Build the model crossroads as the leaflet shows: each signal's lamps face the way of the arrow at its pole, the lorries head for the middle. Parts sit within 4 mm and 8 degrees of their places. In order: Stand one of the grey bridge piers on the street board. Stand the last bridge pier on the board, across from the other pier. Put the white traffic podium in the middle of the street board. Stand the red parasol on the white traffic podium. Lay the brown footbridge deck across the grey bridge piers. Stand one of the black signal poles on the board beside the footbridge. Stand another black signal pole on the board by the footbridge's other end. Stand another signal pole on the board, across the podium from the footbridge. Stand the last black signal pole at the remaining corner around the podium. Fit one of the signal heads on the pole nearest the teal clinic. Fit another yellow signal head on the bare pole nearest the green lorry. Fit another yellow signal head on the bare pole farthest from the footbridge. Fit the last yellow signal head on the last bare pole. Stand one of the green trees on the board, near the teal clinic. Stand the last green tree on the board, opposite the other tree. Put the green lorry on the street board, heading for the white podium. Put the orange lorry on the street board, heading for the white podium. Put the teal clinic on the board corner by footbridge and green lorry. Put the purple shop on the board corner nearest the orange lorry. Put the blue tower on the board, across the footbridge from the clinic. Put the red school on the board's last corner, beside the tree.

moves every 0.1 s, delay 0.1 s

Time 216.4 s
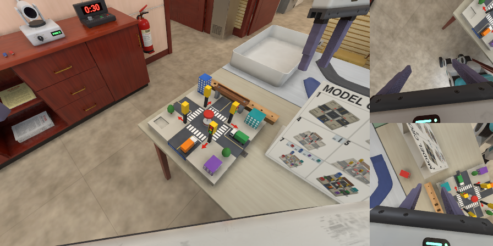C553 R598565354507597477405500470061e604512296 L408547288500600500599500513128e377489221

R534487500505471502500
R534487500504472503500
R534487501504472504500
R534488502504471504500
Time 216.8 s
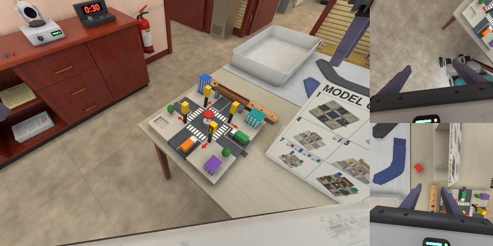C553 R614559354510599489427500432061e611511289 L408547288500600500599500513128e377489221

R534490501503471504500
R532501500502472504500
R531519500502473504500
R527536500501477503500
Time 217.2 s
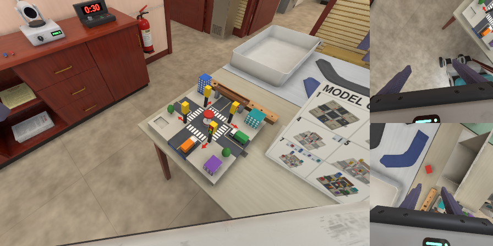C553 R629556355506600498462500407061e616511285 L408547288500600500599500513128e377489221

R519546501500483502500
R513551501500489502500
R509552500501492502500
R506553500501494501500
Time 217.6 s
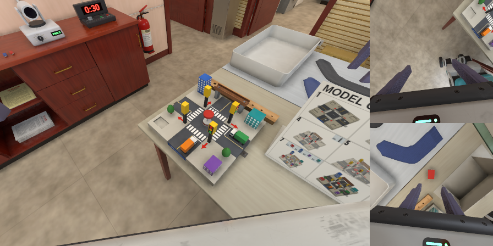C553 R638575355502600499489499401061e620519283 L408547288500600500599500513128e377489221

R505553500500496500500
R503553500500497500500
R502553500501498501500
R502550500
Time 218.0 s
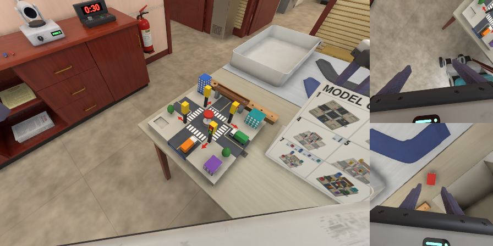C553 R640599355501600499496499400061e622529282 L408547288500600500599500513128e377489221

R502542500
R500532501
R500523501
R500513500500499500500
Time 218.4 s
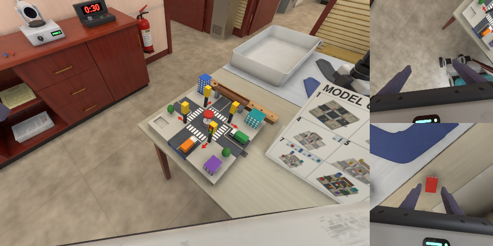C553 R641618355500600500497500400061e621536284 L408547288500600500599500513128e377489221

R500505500
hold
hold
hold
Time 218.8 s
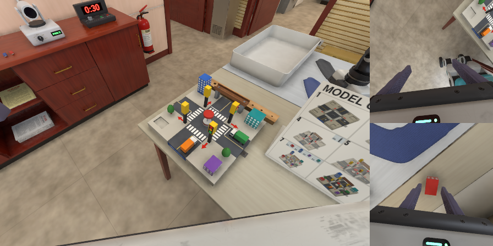C553 R641622355500600500498500400061e620538285 L408547288500600500599500513128e377489221

R501506500
R501512500
R500517500
R500519500501499500500
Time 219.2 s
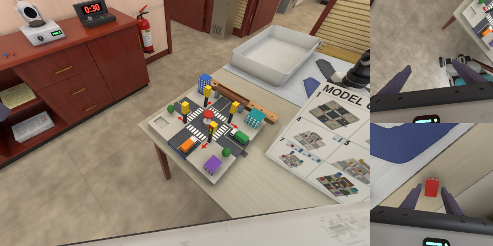C553 R641626355500600500498500400061e619539286 L408547288500600500599500513128e377489221

R500516500
R500510499500500500475
R500505500
R500503500
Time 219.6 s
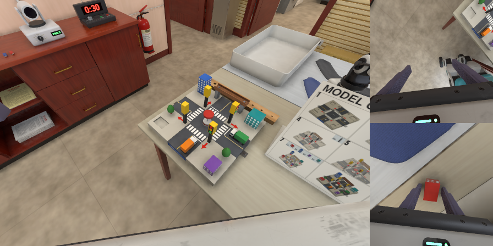C553 R641632355500600500499500400061e618542286 L408547288500600500599500513128e377489221

hold
hold
hold
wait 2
R500493500
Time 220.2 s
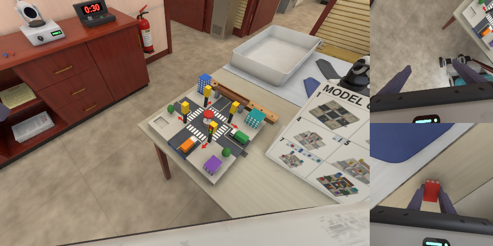C553 R641632355500600500499500400039e618543287 L408547288500600500599500513128e377489221

R500484500
R500474500
R499465500e507480495
R496456500499501500500
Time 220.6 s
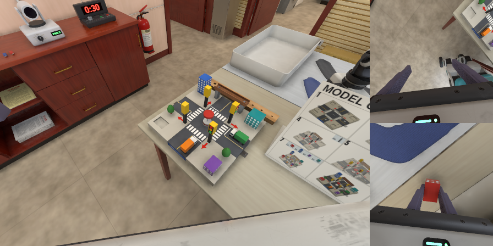C553 R641623355500600501499501400039e620539285 L408547288500600500599500513128e377489221

R493449500
R490448501500501500500
R485450502500502500500
R475455502499503500500
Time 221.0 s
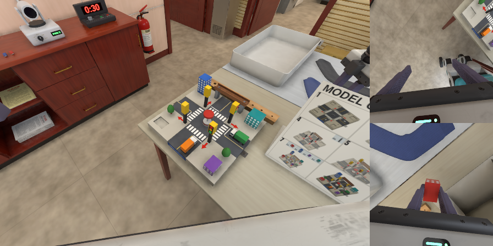C553 R637601355500600501497501400039e622530282 L408547288500600500599500513128e377489221

R465463504499505500500
R455479505500506500500
R449493505500506501500
R447500505499507501500
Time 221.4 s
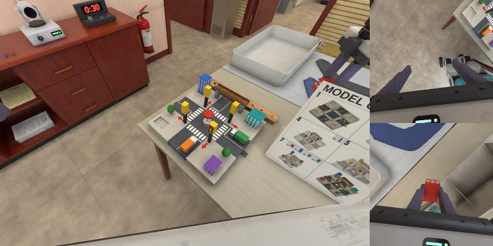C553 R620588357501600500489501401039e622524281 L408547288500600500599500513128e377489221

R446502506499507501500
R445502506500507501500e488495513
R445501506501507501500e486495515
R446501506500507501500e483496516
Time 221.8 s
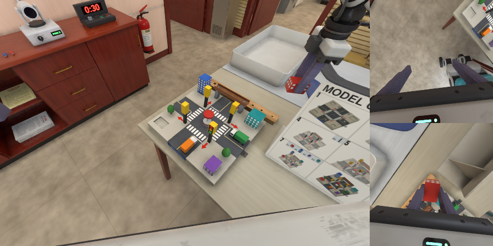C553 R596589359501600500478500402039e618523287 L408547288500600500599500513128e377489221

R447502506500507500500e480496518
R446501506500507500500
R446501505500507501500
R446501505500507501500
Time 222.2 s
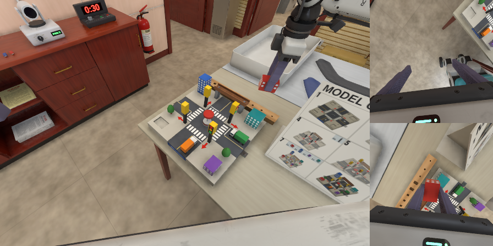C553 R572589362501600500467500405039e608521295 L408547288500600500599500513128e377489221

R447501505500507500500
R446501504501507500500
R446501502501507501500
R446501499500507501500e466496514
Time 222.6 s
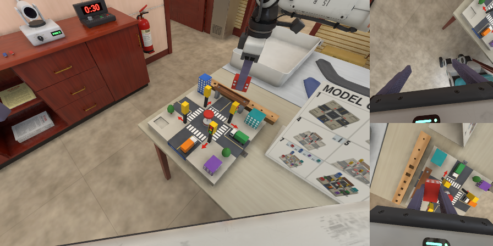C553 R548590364501600500457500410039e595521303 L408547288500600500599500513128e377489221

R446501497500507500500
R447501496501507500500
R446501493501507501500
R447501491500507501500
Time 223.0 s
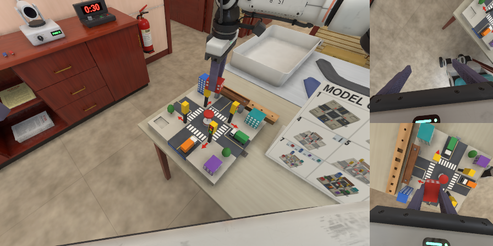C553 R524590362500600500447500415039e579519309 L408547288500600500599500513128e377489221

R448501489500507500500
R448502487500507500500
R448502486500506500500
R449504486501506500500
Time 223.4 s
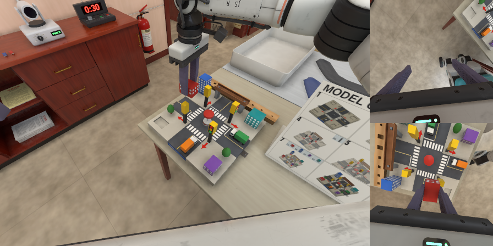C553 R501591357501600499438500421039e562520311 L408547288500600500599500513128e377489221

R450509486501507501500
R457522487500506501500
R466536490500504500500
R477545494501503500500
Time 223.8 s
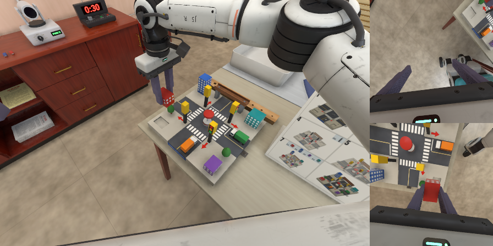C553 R480598351501600499431500427039e544523310 L408547288500600500599500513128e377489221

R487547497
R494542499
R497533500
R499522499500500501500
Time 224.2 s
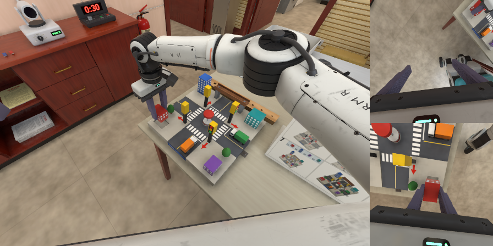C553 R475618349501600500430500429039e536535308 L408547288500600500599500513128e377489221

R500513500
R501506501
R500502500
hold
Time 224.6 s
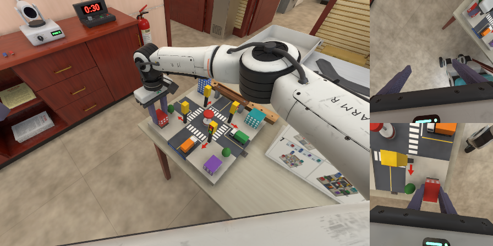C553 R475623349500600500430500429039e535539308 L408547288500600500599500513128e377489221

hold
R500501499
R500502499501500500500
R501503500
R500504500
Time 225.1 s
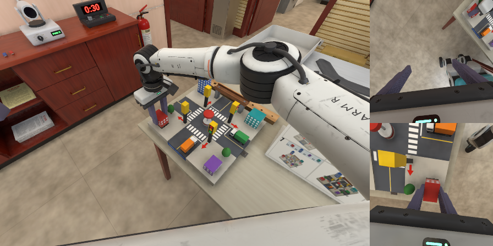C553 R475623349500600501430500429039e535539308 L408547288500600500599500513128e377489221

R500506500
R500506500
R500505500
R500505500
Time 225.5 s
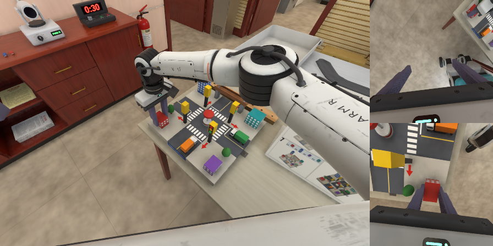C553 R475626349500600500430500429039e535540308 L408547288500600500599500513128e377489221

R500504500
hold
hold
R500501500500501500510
R500501500500501500509
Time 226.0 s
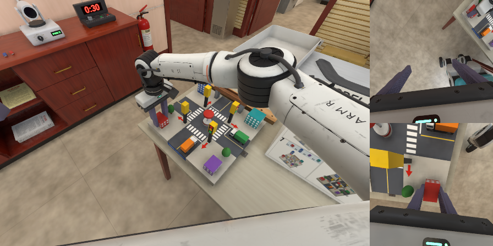C553 R475627349500600500430500429039e535541308 L408547288500600500599500513128e377489221

hold
hold
hold
hold
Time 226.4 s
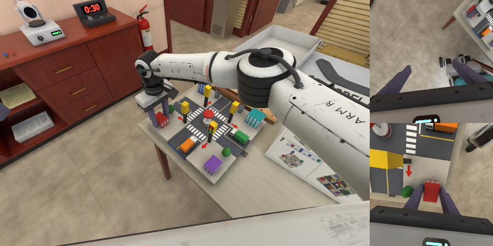C553 R475627349500600500429500429048e535541308 L408547288500600500599500513128e377489221

R500496500
R500489500
R500480501
R500470501
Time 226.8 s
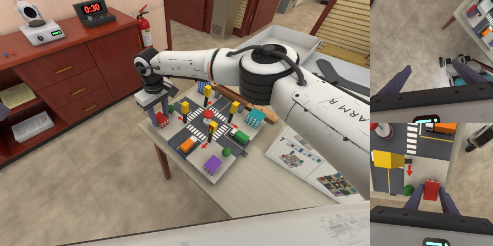C553 R475624349500600500429500429048e535540308 L408547288500600500599500513128e377489221

R503461500
R508452499
R516450500e520467504
R524453500
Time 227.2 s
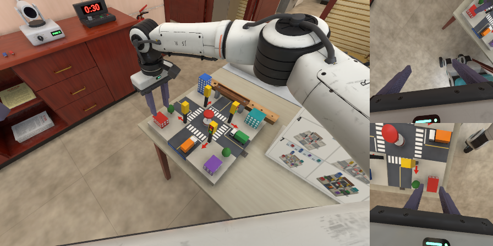C553 R477605349500600501429501429048e540530310 L408547288500600500599500513128e377489221

R533459500
R541466500
R546471500
R548474500
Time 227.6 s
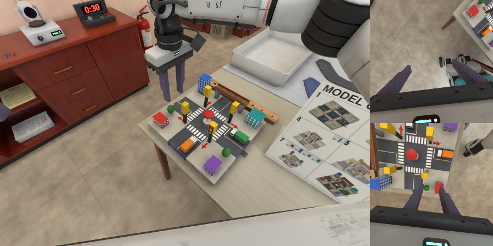C553 R493588349500600501429501429048e555518311 L408547288500600500599500513128e377489221

R548475500
R549476500
R549475500499500500540
R548475500499500500540
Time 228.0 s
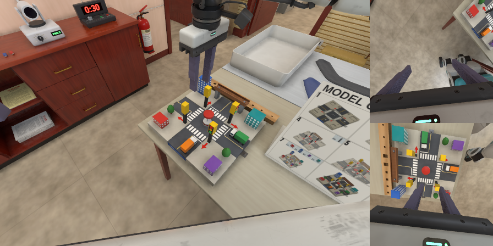C553 R514577349499600501429500429048e575512308 L408547288500600500599500513128e377489221

R548475500499500499540
R549475501499500499540
R547477501500500499540e528492484
R543481500500500499540e524493485
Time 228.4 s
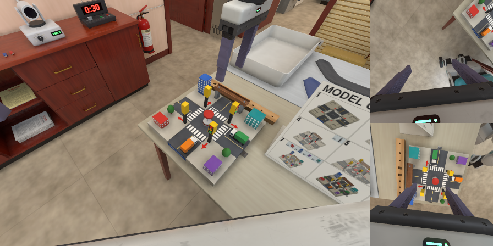C553 R536566350499600501429500429088e592509302 L408547288500600500599500513128e377489221

R534488500e518497488
R524496500
R515501500
hold
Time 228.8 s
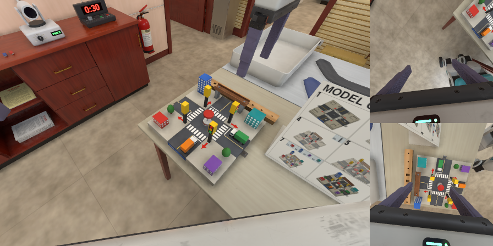C553 R549561349500600501429500429126e601507296 L408547288500600500599500513128e377489221

R501501500
hold
hold
hold
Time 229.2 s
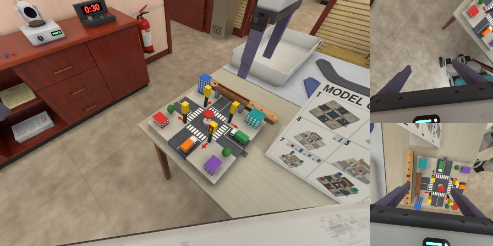C553 R550561349500600501429500429128e602507296 L408547288500600500599500513128e377489221

hold
hold
hold
hold
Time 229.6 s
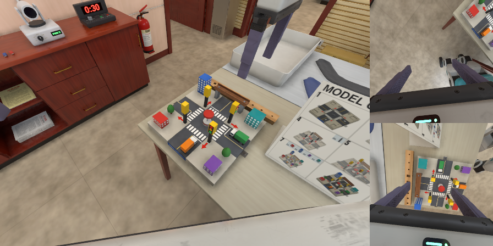C553 R550562350500600501429500429128e601507296 L408547288500600500599500513128e377489221

hold
hold
hold
hold
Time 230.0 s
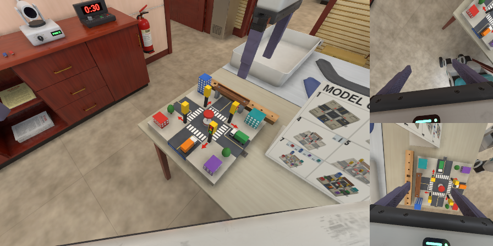C553 R550562350500600501429500429128e601507296 L408547288500600500599500513128e377489221

done
